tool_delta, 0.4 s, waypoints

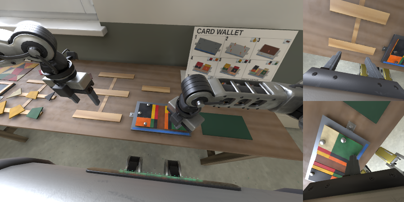R 106 389 160, 0 100 0, 58 0 -81, 0. L -248 311 227, -1 100 0, 99 1 -12, 72. Base. Head 5 54. Camera 433, 0 81 59, 100 0 0

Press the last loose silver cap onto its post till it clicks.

R521518433500500500540 L500500499500500500500 B500500500 E499500
